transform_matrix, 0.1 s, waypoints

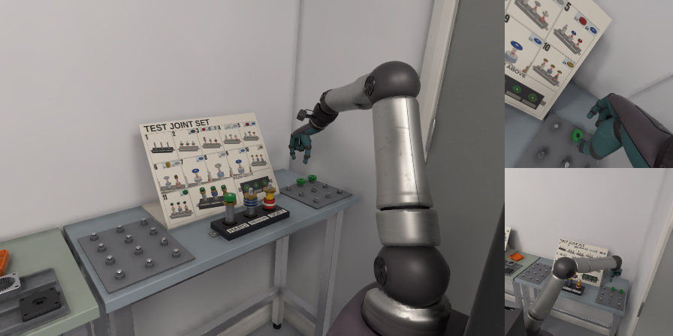R 538 -394 105, -1 0 -100, 97 -26 -1, 26, tips 15 18 124, 15 76 125, 7 44 74, -10 40 66, -21 39 59. Base. Camera -28 547 428, 60 -73 -32, -76 -64 3
matrix: 0.261 0.965 -0.009 0.538 0.965 -0.261 0.004 -0.394 0.002 -0.010 -1.000 0.105; gripper: 0.026; thumb: 0.015 0.018 0.124; index: 0.015 0.076 0.125; middle: 0.007 0.044 0.074; ring: -0.010 0.040 0.066; little: -0.021 0.039 0.059
base: 0.000 0.000 0.000

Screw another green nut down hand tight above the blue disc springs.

matrix: 0.191 0.982 -0.001 0.539 0.982 -0.191 0.002 -0.419 0.001 -0.002 -1.000 0.043; index: 0.014 0.076 0.125; ring: -0.010 0.040 0.065
base: 0.000 0.000 0.001
